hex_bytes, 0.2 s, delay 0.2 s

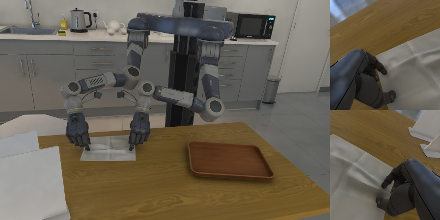R -271 569 867, 24 97 5, 18 1 -98, 8, tips 16 30 123, 16 63 124, 6 43 70, -10 40 61, -21 39 56. L -103 568 895, -26 97 -4, -18 0 98, 23, tips 15 -21 124, 15 -73 125, 6 -43 74, -10 -40 66, -21 -39 59. Camera 583, 3 41 91, 100 -7 0

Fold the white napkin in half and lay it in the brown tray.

7FA80E80B80F818804E198008008008008008008017F781E80180080D7FA7F780E800800800800800800BEE800800800800800800800800800800800800800800800
